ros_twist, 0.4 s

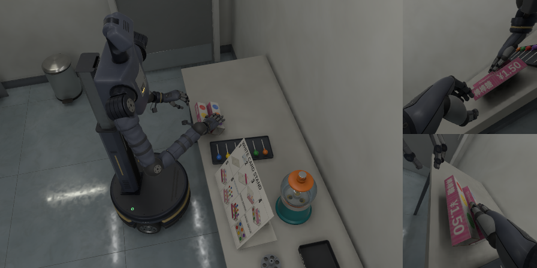R 436 20 796, 8 16 -98, 41 90 18, 29, tips 55 104 74, 26 145 95, 6 149 106, -17 145 98, -40 122 85. L 284 163 853, 57 12 -82, -80 -16 -58, 26, tips 15 -26 125, 21 -67 126, 4 -67 125, -13 -68 122, -28 -70 109. Base. Camera 539 -1342 2453, -7 63 -78, 100 4 -6

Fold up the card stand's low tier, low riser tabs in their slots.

right_twist: {linear: {x: 0.010, y: -0.011, z: 0.101}, angular: {x: 0.00, y: 0.00, z: 0.00}}
right_gripper: {position: 0.019}
right_thumb: {thumb_x: 0.000, thumb_y: 0.000, thumb_z: 0.000}
right_index: {index_x: 0.001, index_y: 0.002, index_z: -0.005}
right_middle: {middle_x: -0.004, middle_y: 0.016, middle_z: -0.011}
right_ring: {ring_x: 0.000, ring_y: 0.003, ring_z: -0.005}
right_little: {little_x: 0.000, little_y: 0.000, little_z: 0.000}
left_twist: {linear: {x: 0.000, y: 0.000, z: 0.002}, angular: {x: 0.00, y: -0.01, z: -0.01}}
left_gripper: {position: 0.026}
left_thumb: {thumb_x: 0.000, thumb_y: 0.000, thumb_z: 0.000}
left_index: {index_x: 0.000, index_y: 0.000, index_z: 0.000}
left_middle: {middle_x: 0.000, middle_y: 0.000, middle_z: 0.000}
left_ring: {ring_x: 0.000, ring_y: 0.000, ring_z: 0.000}
left_little: {little_x: 0.000, little_y: 0.000, little_z: 0.000}
cmd_vel: {linear: {x: 0.000, y: 0.000}, angular: {z: 0.000}}
